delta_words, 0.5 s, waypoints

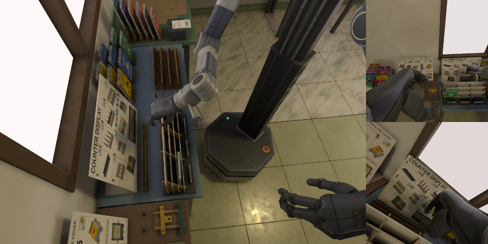R -99 711 392, -24 97 -2, -97 -24 -10, 10, tips 15 29 124, 15 65 125, 6 43 74, -10 40 66, -21 39 59. L 231 464 101, -29 83 48, 91 9 40, 57, tips 15 -11 124, 24 -82 125, 6 -83 125, -10 -40 66, -22 -39 60. Base. Camera 1750, -1 87 49, 100 1 0

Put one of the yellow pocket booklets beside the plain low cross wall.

R left 103 up 20 away 168 tipleft 4 close 1t500500500i500500500m500500500r500500500l500500500 L right 0 open 1t500500500m500500500l500500500 B500500500
